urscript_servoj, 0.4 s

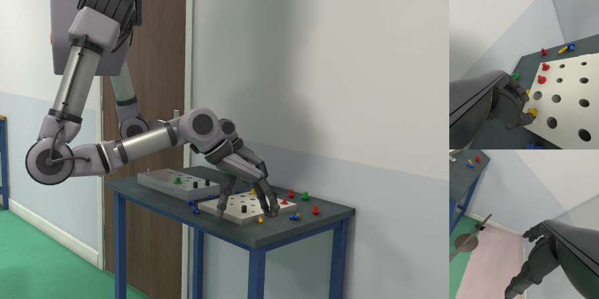R joints -25 12 134 0 -72 0, 335 -329 158, 1 -19 -98, 100 8 -1, 96, tips 15 -12 123, 26 105 124, 5 106 125, -16 106 122, -40 102 103. L joints 7 11 88 23 -56 -18, 530 318 56, 5 -2 -100, -97 25 -5, 24, tips 15 -27 125, 22 -67 125, 5 -67 125, -11 -40 66, -27 -38 59. Torso joints 614. Base. Camera 64 -1371 500, 20 96 -18, 98 -20 3
servoj([-0.4369, 0.2080, 2.3384, -0.0036, -1.2565, 0.0028]) # right
rq_move(0) # right
set_thumb([0.015, -0.012, 0.123]) # right
set_index([0.026, 0.105, 0.124]) # right
set_middle([0.005, 0.106, 0.125]) # right
set_ring([-0.016, 0.106, 0.122]) # right
set_little([-0.040, 0.102, 0.103]) # right
servoj([0.1231, 0.1989, 1.5311, 0.3978, -0.9814, -0.3080]) # left
rq_move(190) # left
set_thumb([0.015, -0.027, 0.125]) # left
set_index([0.022, -0.067, 0.125]) # left
set_middle([0.005, -0.067, 0.125]) # left
set_ring([-0.011, -0.040, 0.066]) # left
set_little([-0.027, -0.038, 0.059]) # left
set_torso([0.614])
set_base([0.000, 0.000, 0.0000])

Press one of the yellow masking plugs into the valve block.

servoj([-0.4369, 0.2088, 2.3389, -0.0026, -1.2572, 0.0034]) # right
servoj([0.1221, 0.1968, 1.5223, 0.3968, -0.9714, -0.3128]) # left
set_index([0.023, -0.067, 0.125]) # left
set_ring([-0.011, -0.041, 0.065]) # left
